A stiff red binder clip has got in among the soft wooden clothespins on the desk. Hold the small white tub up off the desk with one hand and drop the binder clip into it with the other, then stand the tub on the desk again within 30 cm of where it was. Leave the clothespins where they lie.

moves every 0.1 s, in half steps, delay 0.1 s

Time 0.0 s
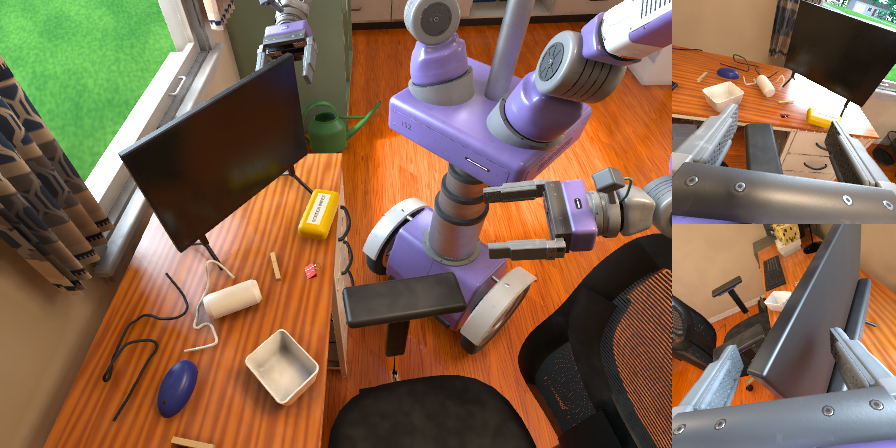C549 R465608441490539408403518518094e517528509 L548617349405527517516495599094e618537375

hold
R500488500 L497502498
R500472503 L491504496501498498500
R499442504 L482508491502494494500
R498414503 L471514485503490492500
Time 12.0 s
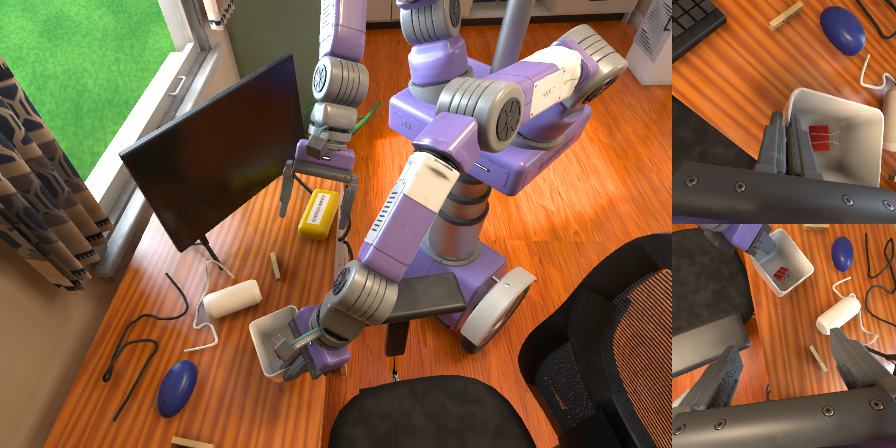C549 R480631366474583451404476511094e507539455 L468665311445582484454487588006e544586373

L503538482500484500500
L503544492500494500500
L501538498
L500524500
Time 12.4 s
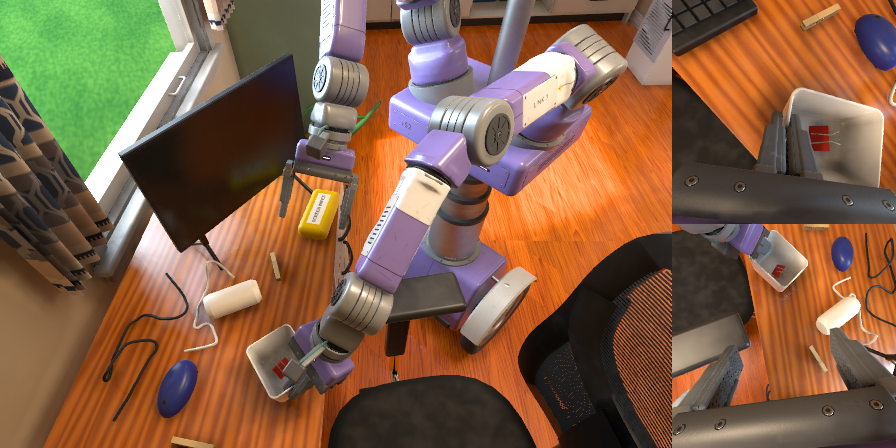C549 R480632366474583451404476511094e507539455 L469673306448582477443487581006e543593373

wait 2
L500500500
hold
L500500500500500500522
hold
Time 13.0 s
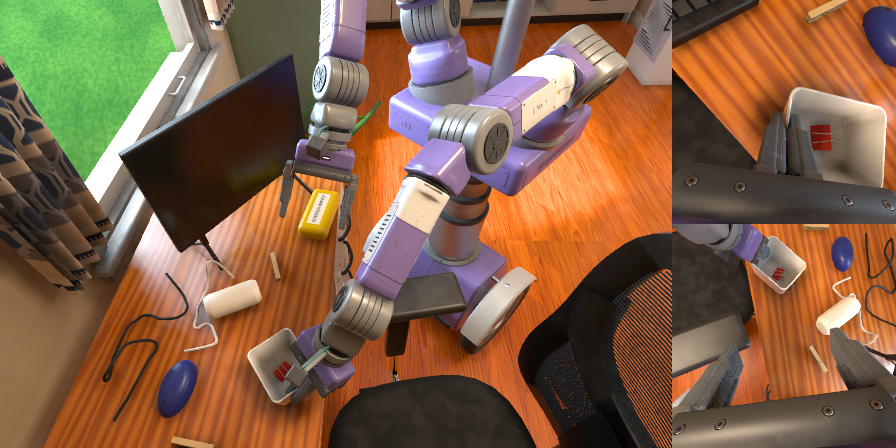C549 R480632366474583451404476511094e507539455 L469676306448582477443487581006e543596372

hold
hold
hold
hold
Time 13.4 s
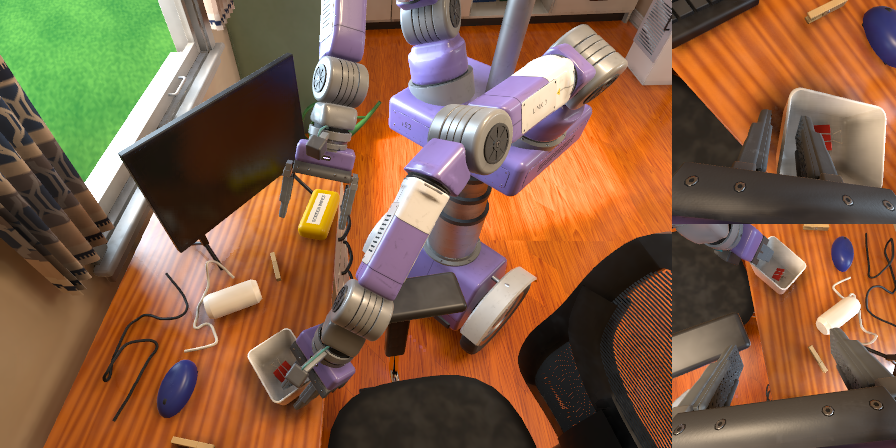C549 R480632366474583451404476511094e507539455 L469676306448582477443487581028e543596372

L500498500
L506486502
L512470507
L523442513e499424514
L533424520500498500532e506400522
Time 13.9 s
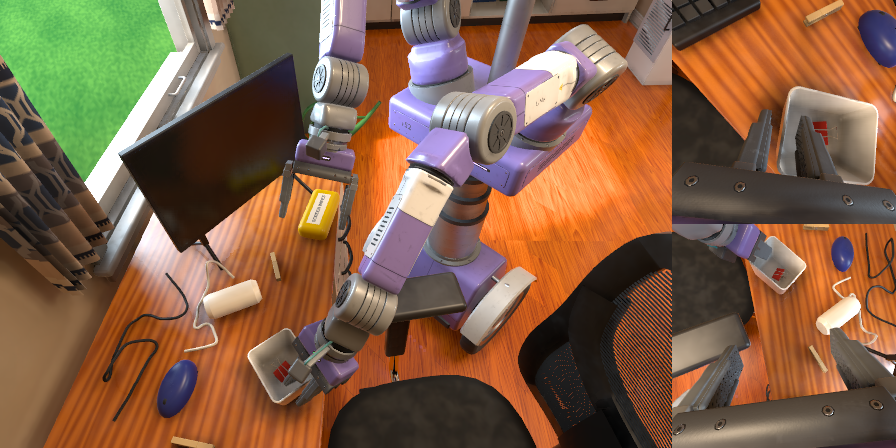C549 R480632366474583451404476511094e507539455 L471671307448582477443487581028e543591373

L543420530500486500500
L552426544501474498540
L554432551501468498540
L554440549501468498540
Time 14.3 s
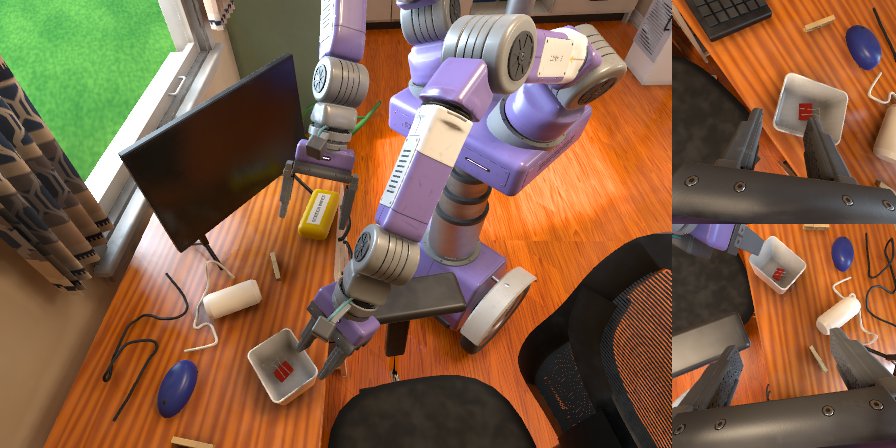C549 R480632366474583451404476511094e507539455 L480655315451582470433487573052e545567380

L542456537501474498535
L527470523498482499500
L513486510
hold
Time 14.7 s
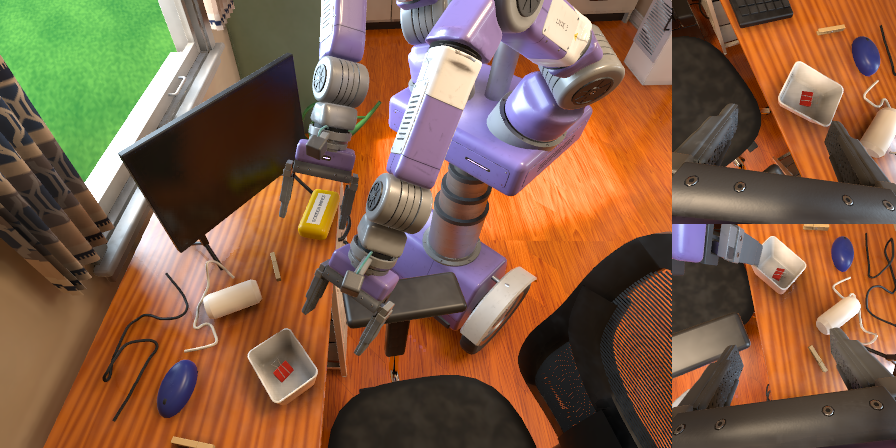C549 R480632366474583451404476511094e507539455 L488646322457582462422487561094e548553392

hold
hold
hold
hold
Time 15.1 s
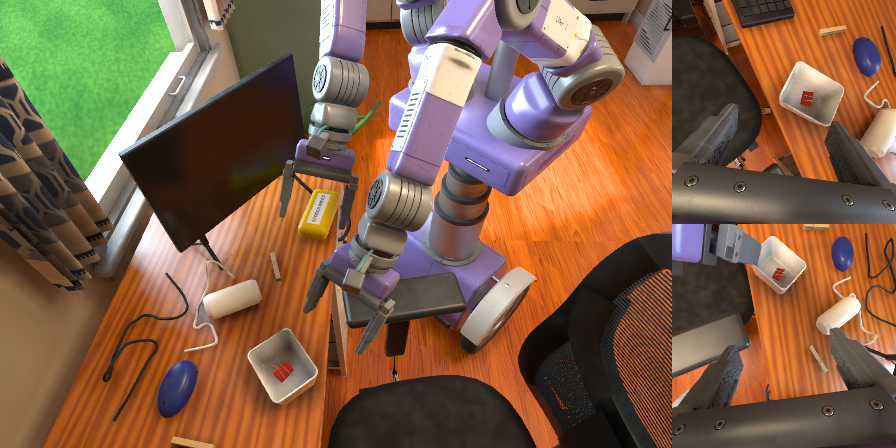C549 R480632366474583451404476511094e507539455 L488646322457582462422488561094e548552393

hold
hold
hold
hold
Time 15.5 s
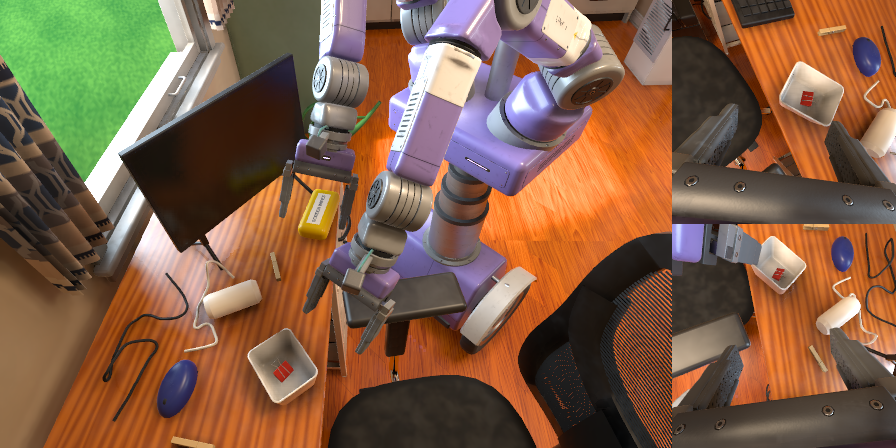C549 R480632366474583451404476511094e507539455 L488646322457582462422488561094e547552393

hold
hold
hold
hold
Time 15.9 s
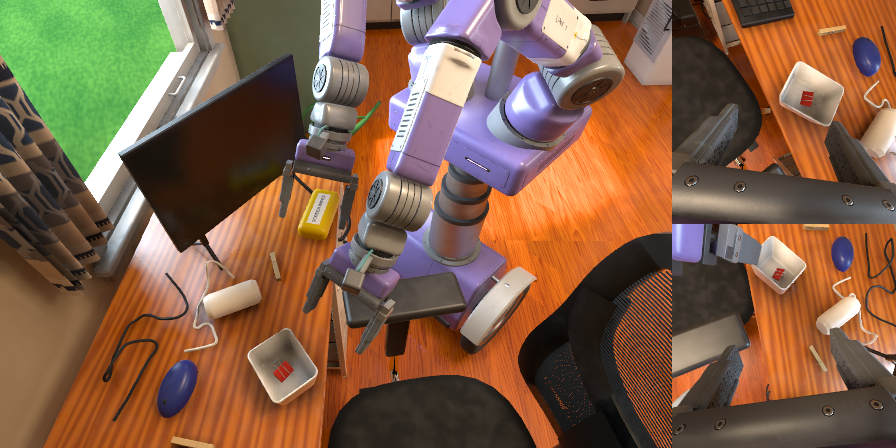C549 R480631366474583451404476511094e507539455 L488646322457582462422488561094e547552393

done
